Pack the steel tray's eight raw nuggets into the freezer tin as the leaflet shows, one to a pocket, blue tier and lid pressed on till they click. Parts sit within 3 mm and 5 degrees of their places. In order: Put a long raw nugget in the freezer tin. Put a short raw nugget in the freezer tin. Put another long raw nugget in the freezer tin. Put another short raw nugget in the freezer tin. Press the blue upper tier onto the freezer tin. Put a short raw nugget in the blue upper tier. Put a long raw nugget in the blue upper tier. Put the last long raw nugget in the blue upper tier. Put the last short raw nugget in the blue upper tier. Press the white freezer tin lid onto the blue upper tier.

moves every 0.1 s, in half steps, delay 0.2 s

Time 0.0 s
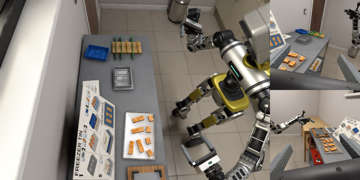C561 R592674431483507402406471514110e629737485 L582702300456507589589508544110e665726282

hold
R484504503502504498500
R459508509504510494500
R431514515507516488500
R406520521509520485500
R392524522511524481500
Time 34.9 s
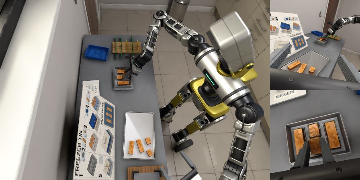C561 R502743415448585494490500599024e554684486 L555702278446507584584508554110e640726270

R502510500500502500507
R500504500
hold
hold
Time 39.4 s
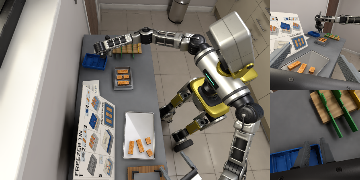C561 R467743453507585553599500486024e530690450 L555702278446507584584508554110e640726270

R498502476
hold
hold
hold
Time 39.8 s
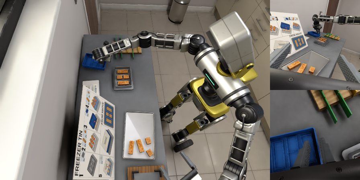C561 R466743446507585553599500487024e528690445 L555702278446507584584508554110e640726270

R502524496
R505548492
R502544494500498500500
R500524500
R500510500
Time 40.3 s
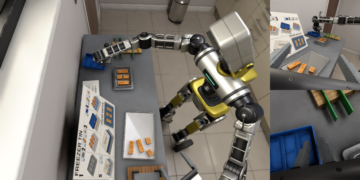C561 R467750445507585553599500487024e529693444 L555702278446507584584508554110e640726270

hold
hold
R500500500498500502476
hold
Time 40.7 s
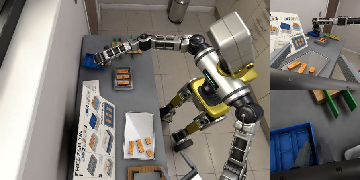C561 R467752445507585553599500488024e529694444 L555702278446507584584508554110e640726270

R500500502500500500500
hold
hold
hold
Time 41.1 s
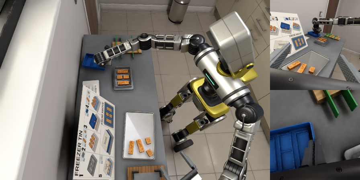C561 R467752445506585552599500488002e529694444 L555702278446507584584508554110e640726270

R500476500
R502450498500498500500
R508436495500486500500
R517442489500474500500
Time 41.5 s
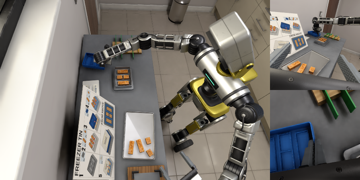C561 R467748445506585552599500488002e529693445 L555702278446507584584508554110e640726270

R521462488500466500500e514478553
R521482486500464500500
R521492486500462500500
R521494486500462500500
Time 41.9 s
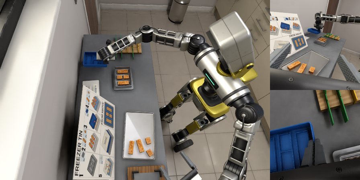C561 R470738443495585552600500509002e531688455 L555702278446507584584508554110e640726270

R523494486500462500500
R523494484500462500500
R523494484500464500500
R523494484500464500500
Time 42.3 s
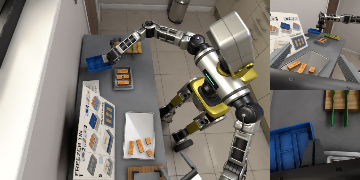C561 R475737440480585549593500538002e535687464 L555702278446507584584508554110e640726270

R523494482500462500500
R523496482500462500500
R523498482500462500500
R523498484500464500500
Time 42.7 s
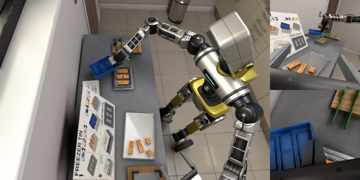C561 R480736436467585541578500562002e540686471 L555702278446507584584508554110e640726270

R523498484498464500500
R523500482498462500500
R526502480500462502500
R526504480500462502500
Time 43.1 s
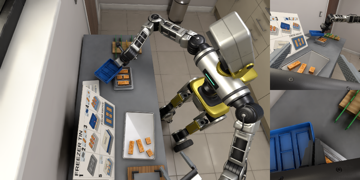C561 R485735432457585530557500582002e544685477 L555702278446507584584508554110e640726270

R525502482498462500500
R525502482498462500500
R525502482500464500500
R527504482500464500500
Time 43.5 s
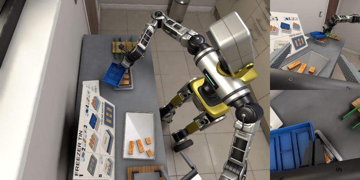C561 R491736428450585516531500595002e550683483 L555702278446507584584508554110e640726270

R528502480500462500500
R525502482500464500500
R521502486498472500500
R515502489498480500500
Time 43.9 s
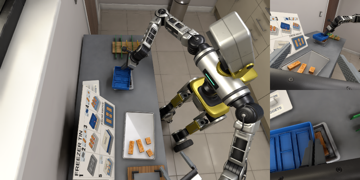C561 R498737423447585500500500600002e557681488 L555702278446507584584508554110e640726270

R509500493498488500500
hold
hold
hold
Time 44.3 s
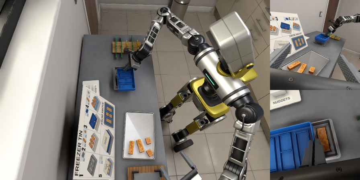C561 R500737422448585494489501599002e559681490 L555702278446507584584508554110e640726270

R490502525
R480504549
R477506558
R480508553
R488512531
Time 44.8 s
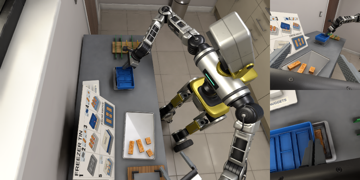C561 R497738428448585494490501599002e564679493 L555702278446507584584508554110e640726270

R495514510
R500516502
R502514500
R502508500
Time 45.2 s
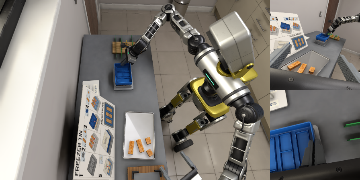C561 R495741434447585494490501599002e566678494 L555702278446507584584508554110e640726270

hold
hold
R500504500500500500521
hold
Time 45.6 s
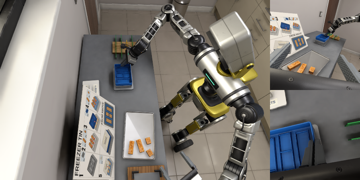C561 R495742434447585494490501599002e566678494 L555702278446507584584508554110e640726270

hold
hold
R500486500
R500458498
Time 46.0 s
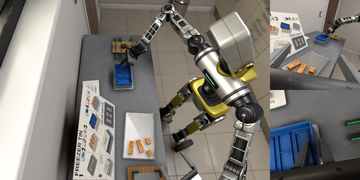C561 R495742434447585494490501599023e565678494 L555702278446507584584508554110e640726270

R502450480
R504468450
R503492428502500498500
R502510422e433520457
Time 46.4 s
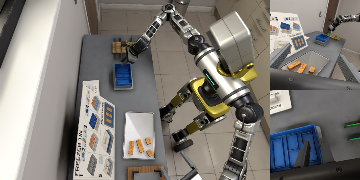C561 R495735431447585494490501599023e566678494 L555702279446507584584508554110e640726270

R503522434e445518458
R501530460
R503536482
R500534494
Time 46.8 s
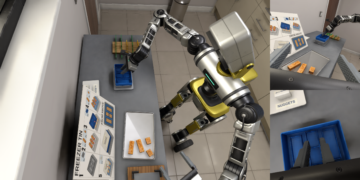C561 R496738415448585495490500599023e552683484 L555702278446507584584508554110e640726270

R500532498
R500532500
R502538502
hold
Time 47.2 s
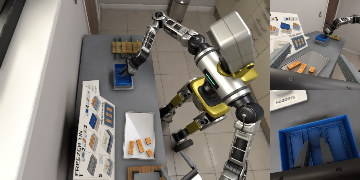C561 R496742414447584494490500599023e551684484 L555702278446507584584508554110e640726270

hold
hold
hold
R502514502
R502488502
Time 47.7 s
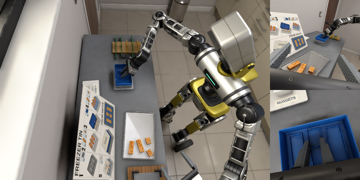C561 R496743414445583494490501599023e552684484 L556702278446507584584508554110e640726270

R502448494502498496500
R505412484500494500500
R517432459500482500500
R523470436500470500500
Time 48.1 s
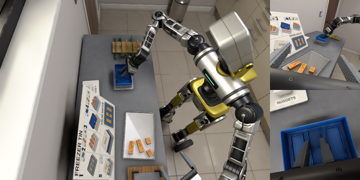C561 R496735413448585494489500599023e551683484 L555702278446507584584508554110e640726270

R526498422500464502500
R528508420498462502500e472506470
R530514420498462500500e471506466
R530512420498464500500e471512466
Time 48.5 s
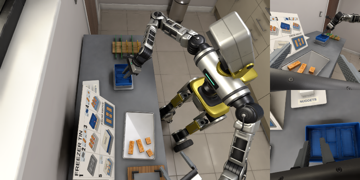C561 R500729402449585484470500596023e547683480 L555702278446507584584508554110e640726270

R530514422498464500500e471514460
R530514422498464502515e471510458
R530514422498464502500e473512460
R530512422500462500500
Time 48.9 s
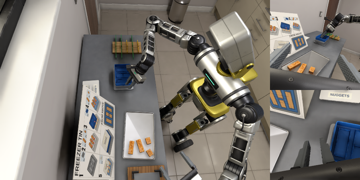C561 R507732384456584470445501584023e541685472 L555702278446507584584508554110e640726270

R530512422500462500500
R532514422498464502500
R532514424498464502500
R532512424498464500500
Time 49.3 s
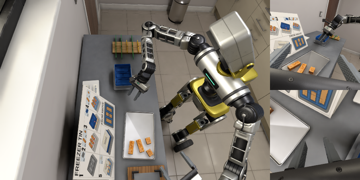C561 R513735367465584458424501565038e535688462 L555702278446507584584508554110e640726270

R532514424498464500500e480506444
R532514424498464500500
R532512424498464502500
R532512424498464502500
